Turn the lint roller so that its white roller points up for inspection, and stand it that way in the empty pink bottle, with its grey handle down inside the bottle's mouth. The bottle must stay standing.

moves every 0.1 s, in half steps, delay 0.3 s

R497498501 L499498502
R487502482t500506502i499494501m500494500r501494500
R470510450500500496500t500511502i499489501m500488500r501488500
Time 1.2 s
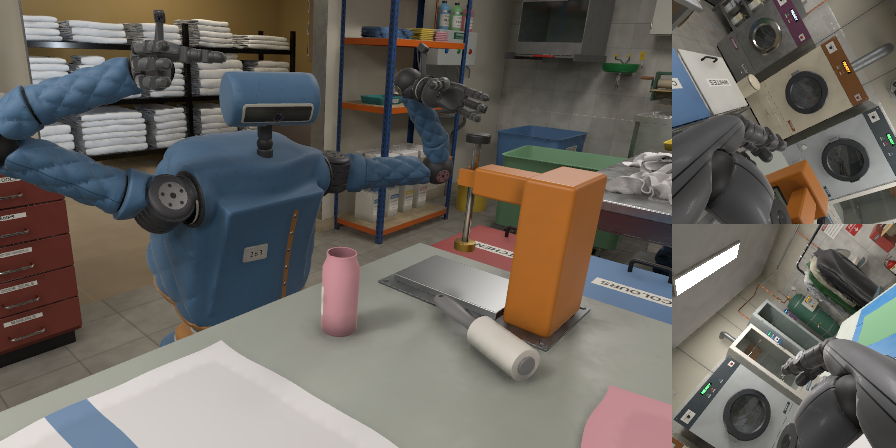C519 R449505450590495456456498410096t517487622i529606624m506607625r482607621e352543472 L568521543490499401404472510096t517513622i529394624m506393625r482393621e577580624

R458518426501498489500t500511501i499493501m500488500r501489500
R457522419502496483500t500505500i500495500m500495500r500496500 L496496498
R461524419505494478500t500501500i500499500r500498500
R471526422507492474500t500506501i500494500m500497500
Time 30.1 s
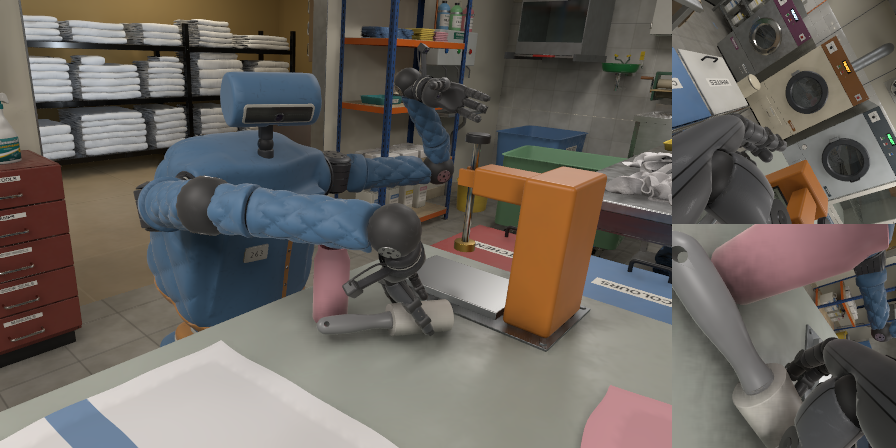C519 R538603441551586506476508597066t517506624i527588625m506589624r484589621e453559443 L568521543490499401405472510096t517513622i529394623m506393625r482393621e577579624

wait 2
Rt500504500i499494500m500494500r500495500
Rt500510500i499488500m500489500r501489500
Rt500510500i499488500m500488500r501488500
Rt500510500i499488500m500488500r501488500
Rt500509500i500495500m500501500r500495500
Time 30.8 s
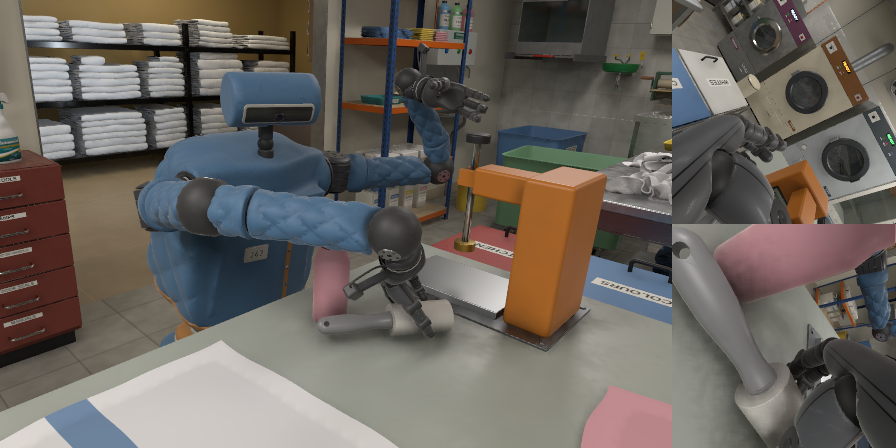C519 R538603441551586506476508597063t517506624i527586625m506586625r484587621e453559443 L568521543490499401405472510096t517513622i529394623m506393625r482393621e577580624

Rt500503500i500499500m500500499r500496500
Rt501513498i500494499m500497499
Rt502522495i499488497m500492498r500496499
R496482500t502525495i499486497m500492498r500495499
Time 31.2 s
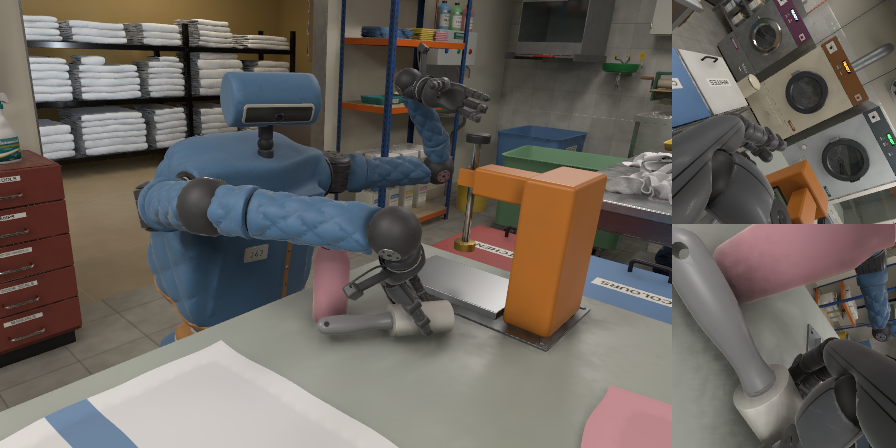C519 R538603441551586506476508597048t517513624i526576625m506578625r485574621e453559443 L568521543490499401405472510096t517513622i529394623m506393625r482393621e577580624

R496454500t502526494i499483497m500489498
R493424501500500496500
R489406499501500489500
R485400494504500479500t502527494
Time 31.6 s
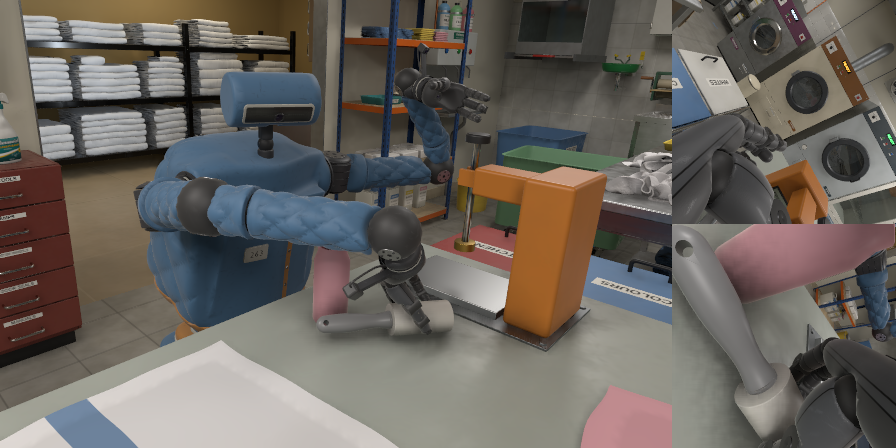C519 R538601441551586506476508597045t517515624i526576624m506577624r485573621e453558444 L569521543490499401405472510096t517513622i529394623m506393625r482393621e577579624

R481404493507500470500
R480412492507502465500
R477416492508502463500e448488479
R475418492508502463500e448492484
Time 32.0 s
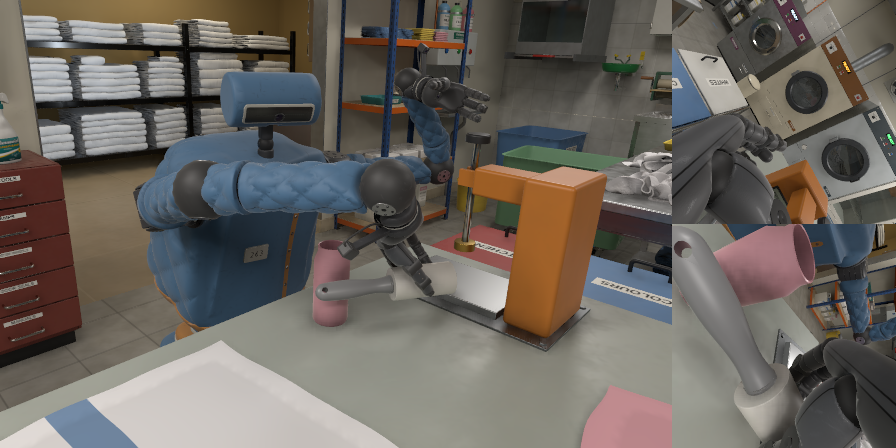C519 R536581440560579508477508597045t517514624i526575625m506576625r485573621e447551443 L568521543490499401405472510096t517513622i529394623m506393625r482393621e577580624

R472422492508502463500e448498484
R472428492508502463500e450506483
R472432492508502463500e452512484
R469434495508500463500e453514487
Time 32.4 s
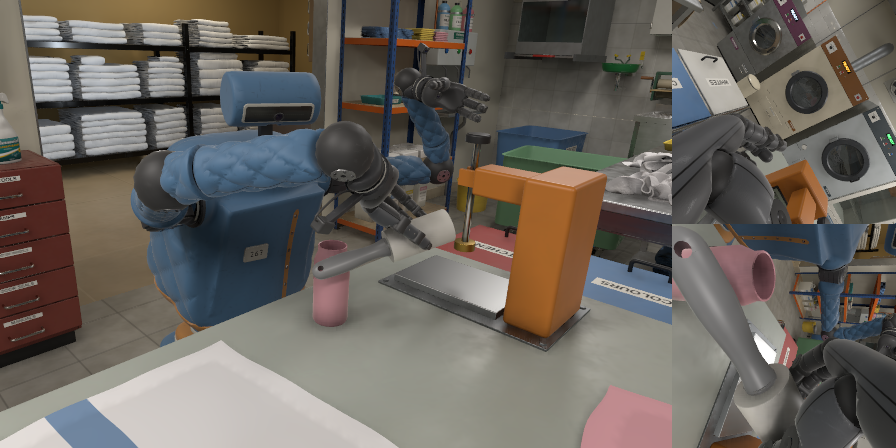C519 R533563438580560510481509598045t517514624i526575625m506576625r485573621e434549439 L568521543490499401404472510096t517513622i529394623m506393625r482393621e577580624

R468440497508500463500
R468444497508502463500
R467448499508502463500
R465452502508502463500
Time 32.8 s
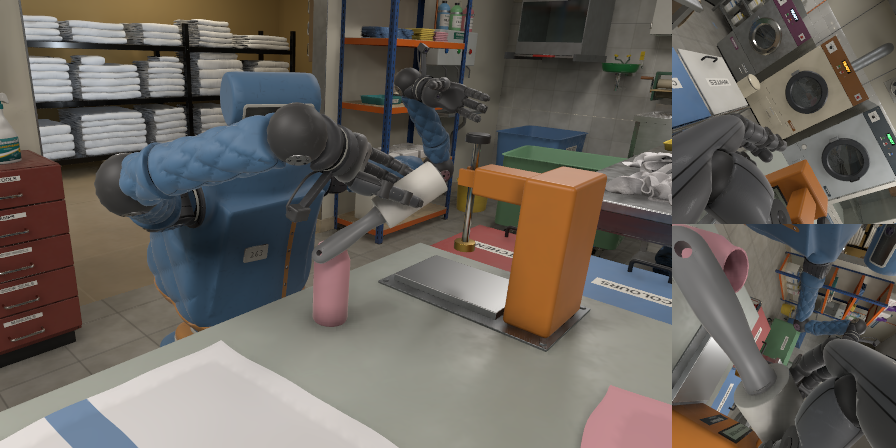C519 R527547436593535512484508598045t517514624i526575625m506576625r485573621e422551436 L568521543490499401405472510096t517513622i529394623m506393625r482393621e577580624

R466456505508502463500
R466462509506502463500
R464468513506500463500
R462474516508500463500
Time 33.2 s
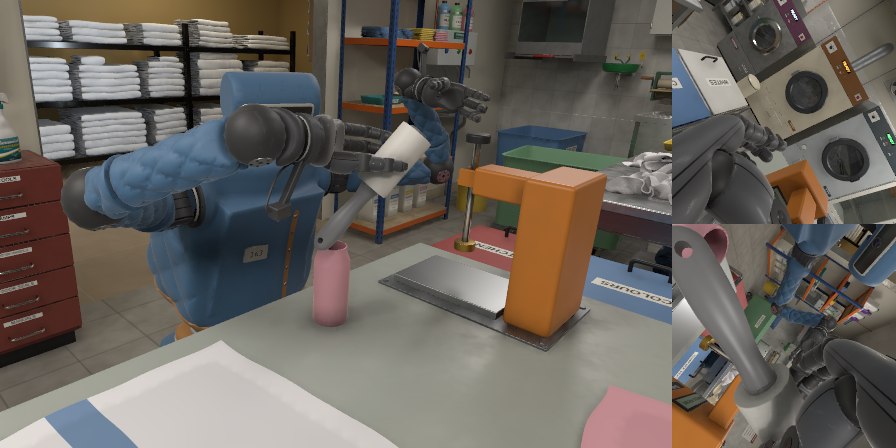C519 R521536436599507511488506599045t517514624i526575625m506576625r485573621e412557433 L568521543490499401405472510096t517513622i529394623m506393625r482393621e577580624

R463478519508502463500
R465484524508502463500
R464490531508500463500
R461498536506500467500
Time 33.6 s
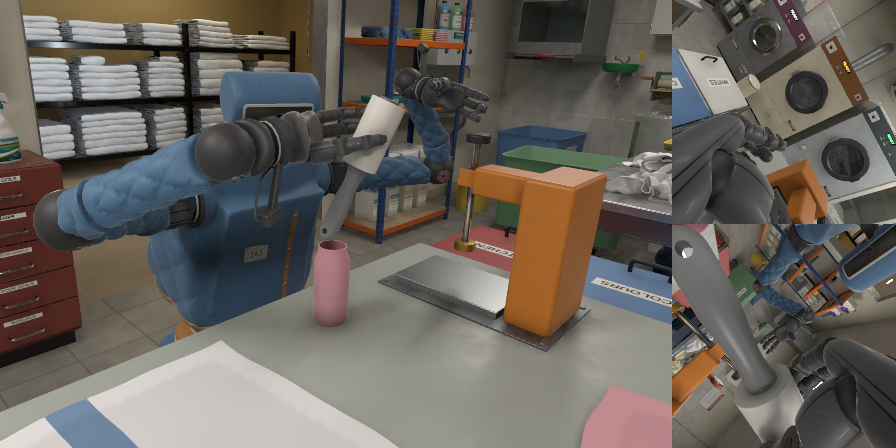C519 R513529438597479510491503600045t517514624i526575625m506576625r485573621e402566431 L568521543490499401405472510096t517513622i529394623m506393625r482393621e577580624

R459502544504500475500e463528506
R467504537501500485500
R484500518501500494500
R497498505
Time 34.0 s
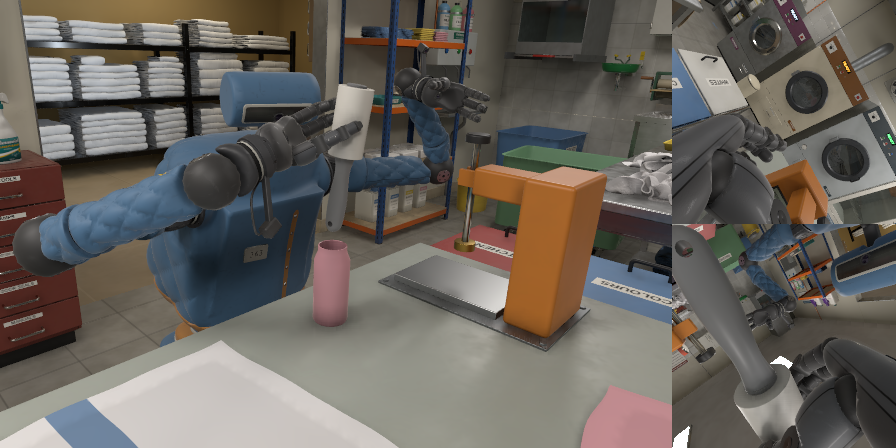C519 R505527445589455507492500600045t517514624i526575625m506576625r485573621e393575432 L568521543490499401405472510096t517513622i529394623m506393625r482393621e577580624

hold
R499498502498500499500
hold
hold
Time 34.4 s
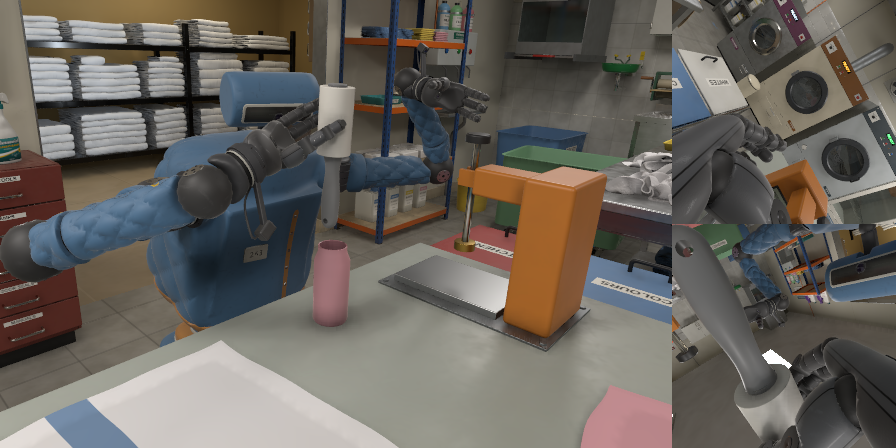C519 R502527448587451506493500600045t517514624i526575625m506576625r485573621e391576433 L568521543490499401405472510096t517513622i529394623m506393625r482393621e577580624

R501516507499500497500
R503536511496500495500
R503546506
R499550502
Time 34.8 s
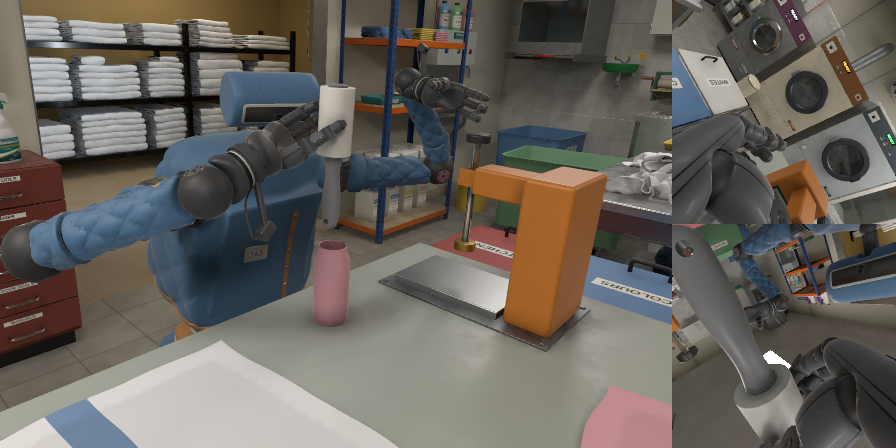C519 R502527448587450506493500600045t517514624i526575625m506576625r485573621e391576433 L568521543490499401405472510096t517513622i529394623m506393625r482393621e577580624

R498562504
R498574504
R499580502
R499576502
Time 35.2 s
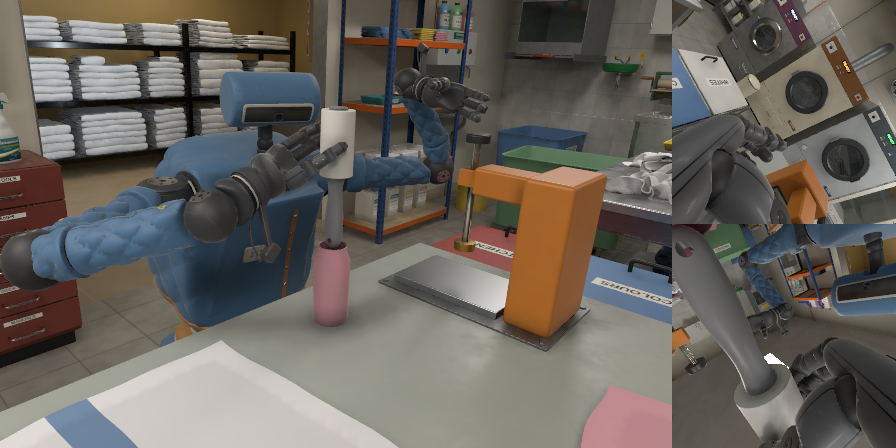C519 R502539449586449507493502600045t517514624i526575625m506576625r485573621e389582433 L568521543490499401405472510096t517513622i529394623m506393625r482393621e577580624

R499566502
R499554502e502512501
R499538502
R499524502
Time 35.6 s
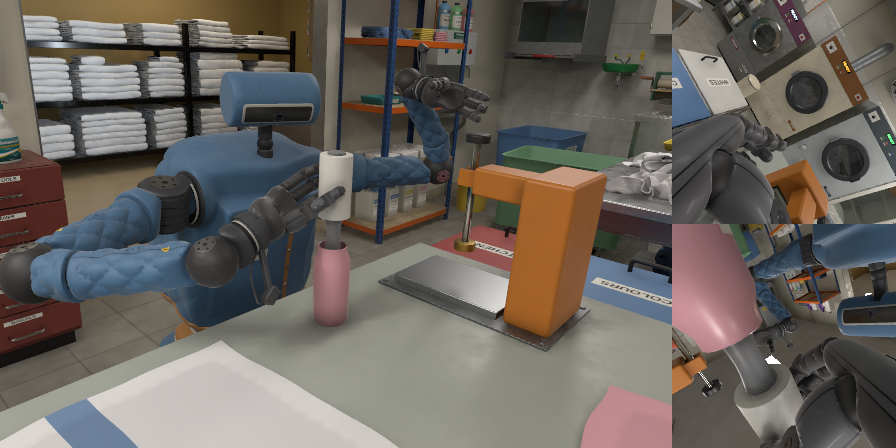C519 R503556450586449507493502600045t517514624i526575625m506576625r485573621e387588434 L568521543490499401405472510096t517513622i529394623m506393625r482393621e577580624

R499514502
hold
hold
hold
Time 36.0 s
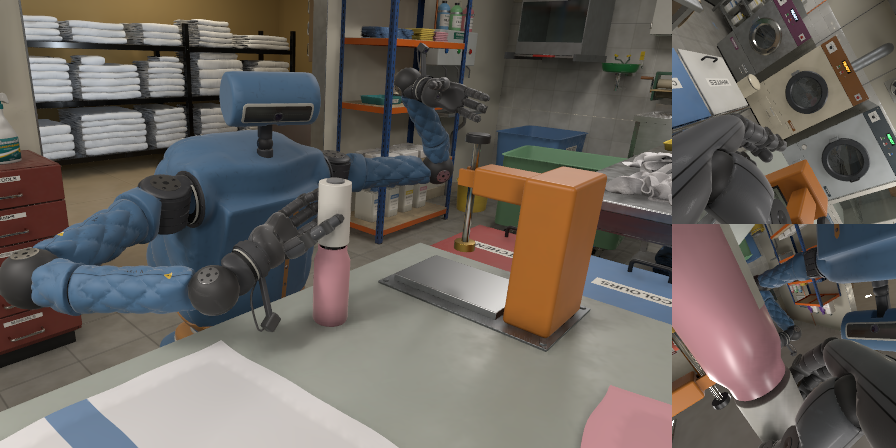C519 R503565450586449507493502600045t517514624i526575625m506576625r485573621e387589434 L568521543490499401405472510096t517513622i529394623m506393625r482393621e577580624

hold
R499496502
R502496501
hold
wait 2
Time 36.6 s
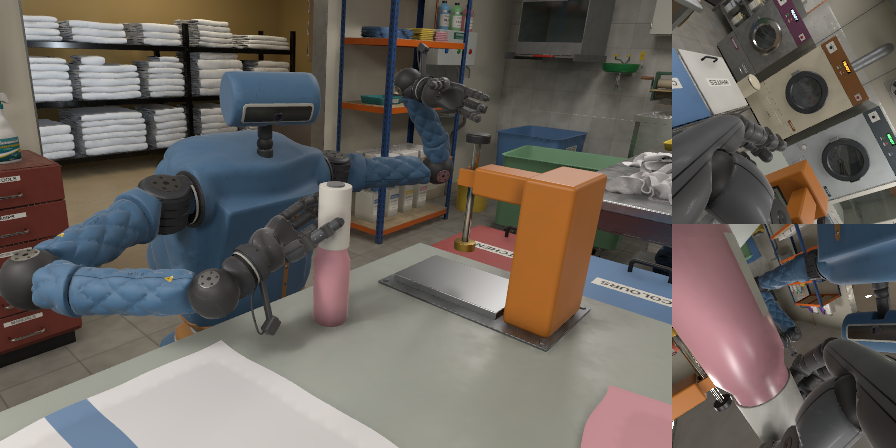C519 R503565450586449507493502600045t517514624i526575625m506576625r485573621e387589434 L568521543490499401405472510096t517513622i529394623m506393625r482393621e577580624

R496498503t500514498i500492498m500495499r500498500
Rt499500500i500499500m500499500r500499500
Rt500499500i500501500m500501500r500501500
Rt500499500i500502500m500502500r500502500
Rt500499500i500503500m500503500r500503500
R499498502t500498500i500503500m500503500r500503500
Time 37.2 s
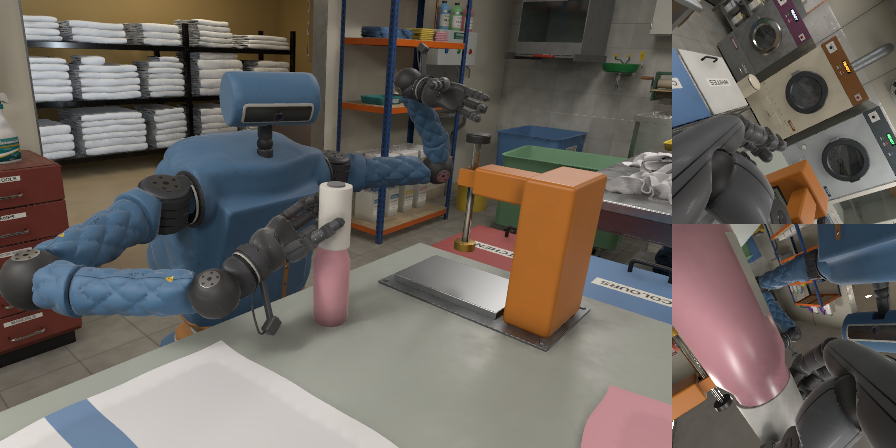C519 R503565450586449507493502600047t517512624i526575625m506576625r485573621e387589434 L568521543490499401405472510096t517513622i529394623m506393625r482393621e577580624

Rt500494500i501509500m500508500r499511500
R496498500t500490500i501513500m500512500r499515500
R476492499t500486500i502516500m500516500r498518500
R451484499i501512500m500512500r499514500
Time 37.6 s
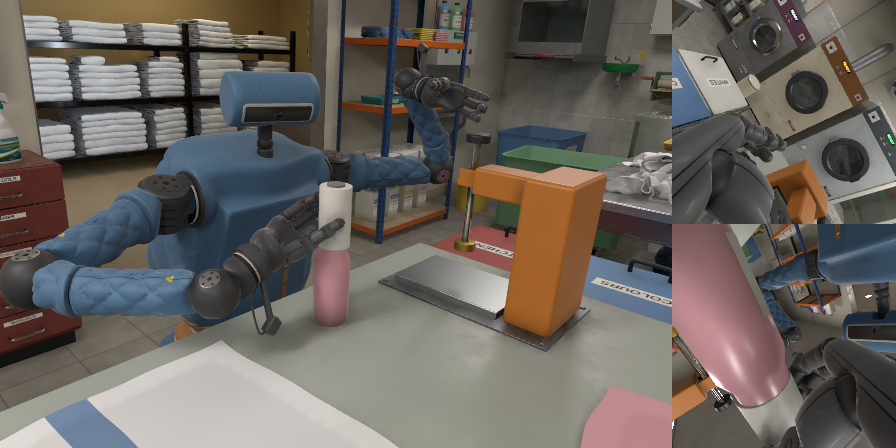C519 R503565450586449507493502600053t517510624i526579625m506580625r485576621e387589434 L568521543490499401405472510096t517513622i529394623m506393625r482393621e577580624

R425480497
R410478496
R403476495
R403476495
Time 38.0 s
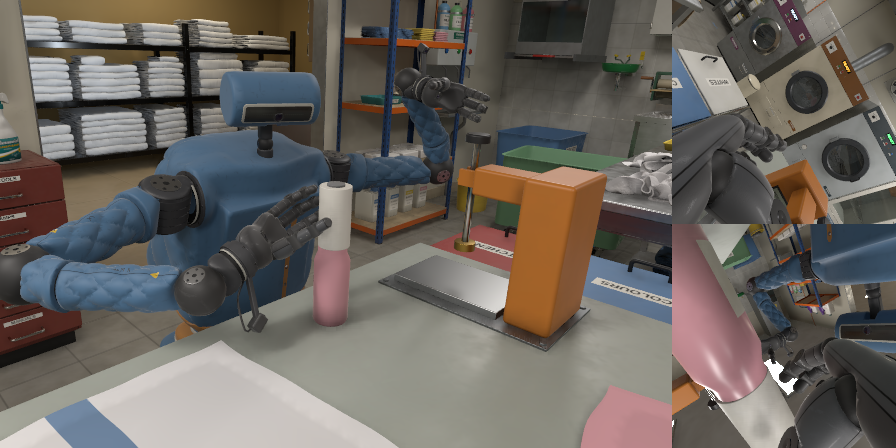C519 R496563449586449507493502600084t517496624i528597625m506597625r483597622e382587436 L568521543490499401405472510096t517513622i529394623m506393625r482393621e577580624

R414480496
R432482496
R462488500
hold
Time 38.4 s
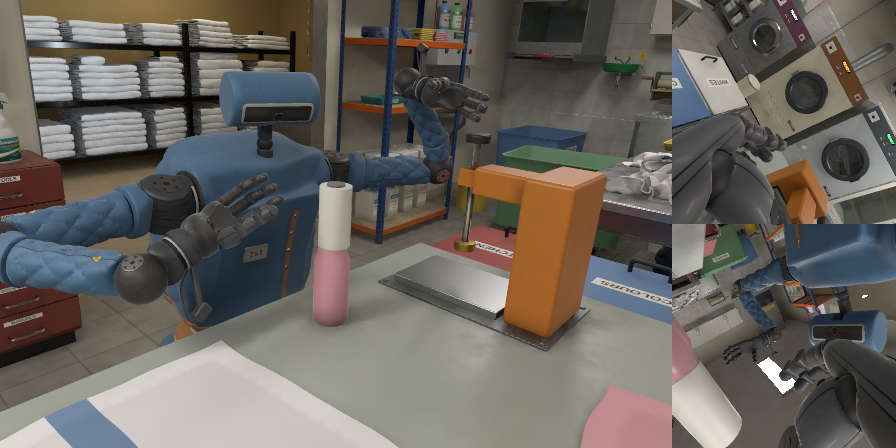C519 R473559447586449507493502600086t517495624i528598625m506598625r483598622e362579448 L568521543490499401404472510096t517513622i529394623m506393625r482393621e577580624

R499498502
hold
hold
hold
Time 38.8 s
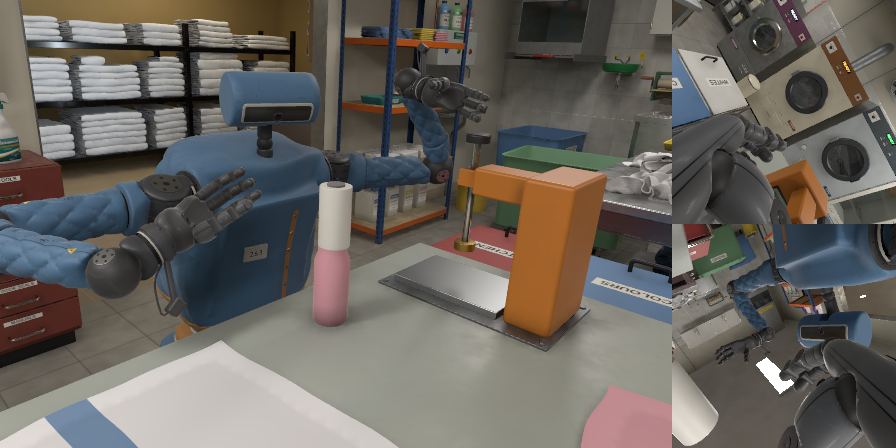C519 R469557447586449507493502600086t517495624i528598625m506598625r483598622e359578450 L568521543490499401405472510096t517513622i529394623m506393625r482393621e577580624

hold
hold
hold
hold
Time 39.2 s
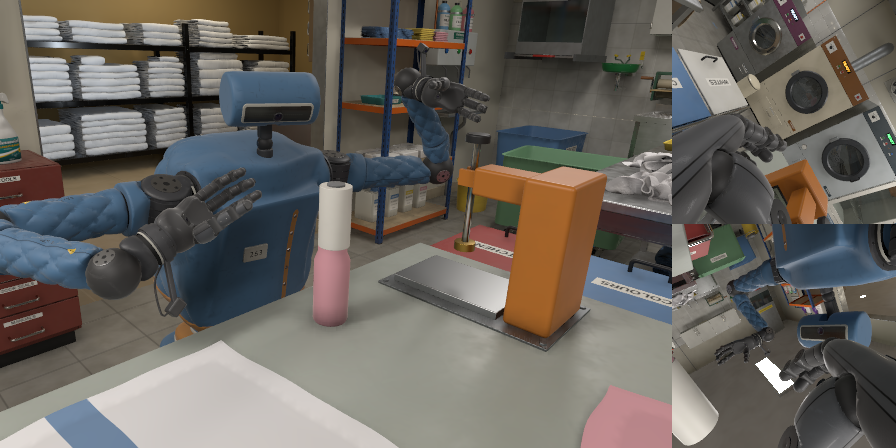C519 R468557447586449507493502600086t517495624i528598625m506598625r483598622e359578450 L568521543490499401405472510096t517513622i529394623m506393625r482393621e577580624

hold
hold
hold
hold
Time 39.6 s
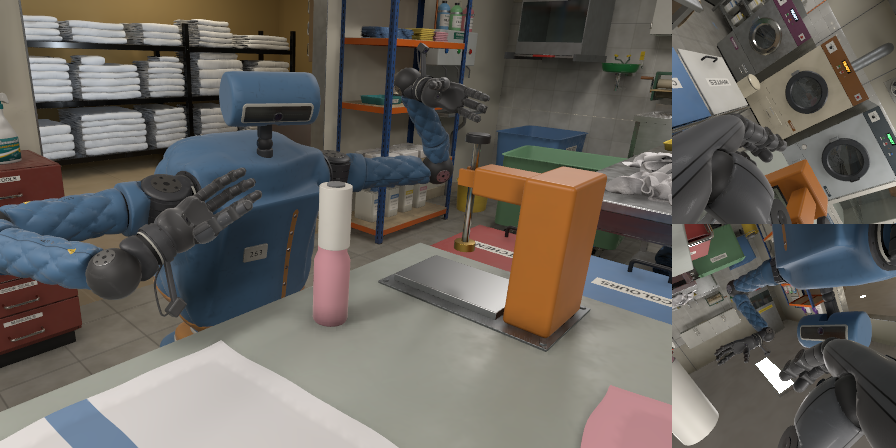C519 R468557447586449507493502600086t517495624i528598625m506598625r483598622e359578450 L568521543490499401405472510096t517513622i529394623m506393625r482393621e577580624

done
